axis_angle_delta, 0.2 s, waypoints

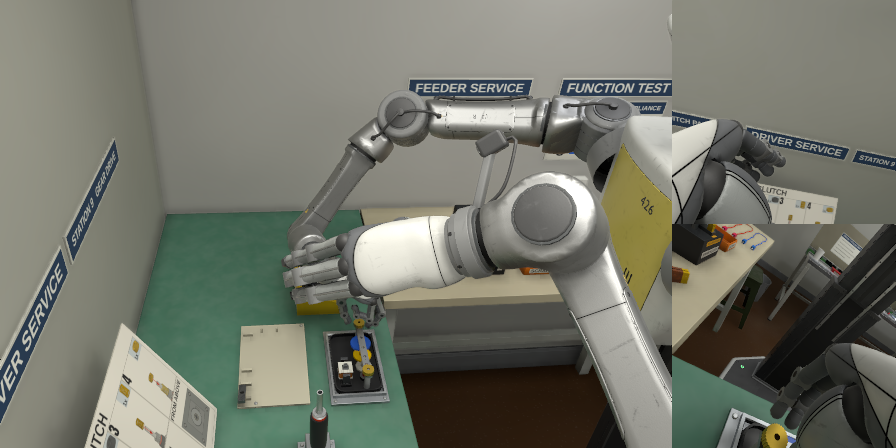R 536 -174 879, -3 1 -100, -100 8 3, 31, tips 15 27 134, 26 74 135, 7 74 135, -11 43 71. L 587 267 1394, 34 -66 -67, -90 -44 -3, 104, tips 9 10 133, 25 -112 135, 7 -113 135, -11 -113 131. Camera 600 762 1776, 0 -83 -56, -100 -2 4

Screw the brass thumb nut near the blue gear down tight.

right position: 0.0 0.0 -0.5; rotation: -0.12 0.07 0.99 2.9; gripper: 2.1; thumb: 0.1 0.7 0.0; index: 0.0 -0.5 0.0; middle: 0.0 -0.5 0.0; ring: 0.0 0.0 0.0
left position: 0.0 -0.1 0.0; rotation: 0.55 -0.80 -0.25 0.1
